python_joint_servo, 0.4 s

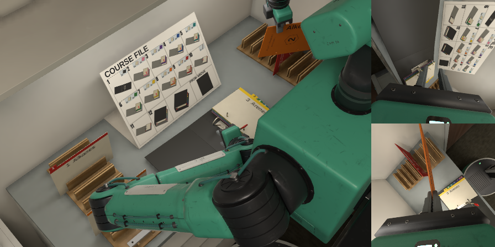R joints 89 73 -94 121 78 -97 -9, 464 -419 1160, -2 -25 -97, -84 52 -12, 2. L joints 50 18 -108 127 -9 -91 6, 371 -54 1008, 71 -33 -63, 62 -15 77, 28. Torso joints 834. Base. Camera -86 574 2086, 42 -43 -79, -72 -70 0
right.servo_j([1.558, 1.280, -1.644, 2.120, 1.369, -1.699, -0.164])
right.gripper.move(0.002)
left.servo_j([0.876, 0.322, -1.881, 2.225, -0.162, -1.581, 0.098])
left.gripper.move(0.028)
torso.move(0.834)
base.move(0.000, 0.000, 0.000)

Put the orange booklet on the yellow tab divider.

right.servo_j([1.508, 1.232, -1.598, 1.964, 1.714, -1.703, 0.057])
right.gripper.move(0.000)
left.servo_j([0.750, 0.280, -1.954, 2.117, -0.538, -1.495, 0.296])
